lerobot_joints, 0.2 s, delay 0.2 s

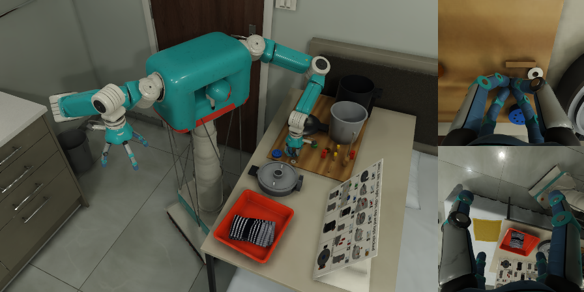R joints 54 105 -22 102 -66 115 114, 320 -495 450, 0 0 -100, 0 100 0, 126, tips 0 -73 123, 72 0 123, 0 72 123, -72 0 123. L joints 52 57 -77 110 -114 73 50, 377 254 25, 0 0 -100, 95 -30 0, 8, tips 0 9 122, 12 0 122, 0 -13 122, -11 0 122. Torso joints 496. Base. Camera 1149 -697 1239, -59 40 -70, 59 81 -3
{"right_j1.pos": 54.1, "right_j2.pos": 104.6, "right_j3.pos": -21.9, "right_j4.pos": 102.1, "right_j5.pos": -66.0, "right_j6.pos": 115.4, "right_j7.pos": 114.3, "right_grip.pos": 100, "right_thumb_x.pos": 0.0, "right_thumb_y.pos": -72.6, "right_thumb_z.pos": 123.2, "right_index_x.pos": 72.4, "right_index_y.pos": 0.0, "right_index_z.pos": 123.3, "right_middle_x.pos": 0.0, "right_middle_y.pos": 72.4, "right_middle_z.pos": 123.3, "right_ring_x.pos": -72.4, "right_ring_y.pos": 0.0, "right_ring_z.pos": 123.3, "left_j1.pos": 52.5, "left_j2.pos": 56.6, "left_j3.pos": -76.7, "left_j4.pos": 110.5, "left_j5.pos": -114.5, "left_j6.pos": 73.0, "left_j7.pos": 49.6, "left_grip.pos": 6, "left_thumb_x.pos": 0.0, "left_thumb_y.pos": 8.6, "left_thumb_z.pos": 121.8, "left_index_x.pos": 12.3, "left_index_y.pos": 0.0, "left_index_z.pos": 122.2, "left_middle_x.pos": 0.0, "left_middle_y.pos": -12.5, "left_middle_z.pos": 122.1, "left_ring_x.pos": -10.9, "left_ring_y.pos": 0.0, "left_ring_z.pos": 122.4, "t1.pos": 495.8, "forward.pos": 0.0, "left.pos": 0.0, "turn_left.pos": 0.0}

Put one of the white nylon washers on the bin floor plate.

{"right_j1.pos": 54.2, "right_j2.pos": 104.5, "right_j3.pos": -21.8, "right_j4.pos": 102.0, "right_j5.pos": -66.1, "right_j6.pos": 115.5, "right_j7.pos": 114.3, "right_grip.pos": 100, "right_thumb_x.pos": 0.0, "right_thumb_y.pos": -72.5, "right_thumb_z.pos": 123.2, "right_index_x.pos": 72.3, "right_index_y.pos": 0.0, "right_index_z.pos": 123.3, "right_middle_x.pos": 0.0, "right_middle_y.pos": 72.3, "right_middle_z.pos": 123.3, "right_ring_x.pos": -72.3, "right_ring_y.pos": 0.0, "right_ring_z.pos": 123.3, "left_j1.pos": 60.5, "left_j2.pos": 51.0, "left_j3.pos": -74.7, "left_j4.pos": 110.3, "left_j5.pos": -108.8, "left_j6.pos": 79.7, "left_j7.pos": 54.8, "left_grip.pos": 0, "left_thumb_x.pos": 0.0, "left_thumb_y.pos": 5.7, "left_thumb_z.pos": 120.3, "left_index_x.pos": 5.3, "left_index_y.pos": 0.0, "left_index_z.pos": 118.6, "left_middle_x.pos": 0.0, "left_middle_y.pos": -5.9, "left_middle_z.pos": 119.2, "left_ring_x.pos": -3.1, "left_ring_y.pos": 0.0, "left_ring_z.pos": 118.4, "t1.pos": 495.5, "forward.pos": 0.0, "left.pos": 0.0, "turn_left.pos": 0.0}
